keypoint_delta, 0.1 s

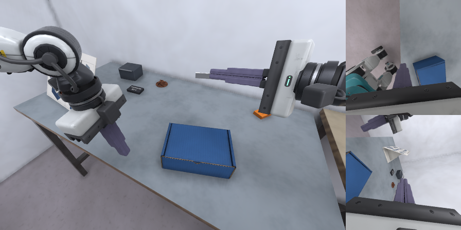R 109 167 339, -69 25 68, 7 -91 40, 0. L -132 329 226, 17 99 0, 34 -6 94, 0. Base. Head 0 42. Camera 1291, 0 67 74, 100 0 0

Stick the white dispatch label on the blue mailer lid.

R500500501499500499499500499 L500500500500500501500500501 B496501457
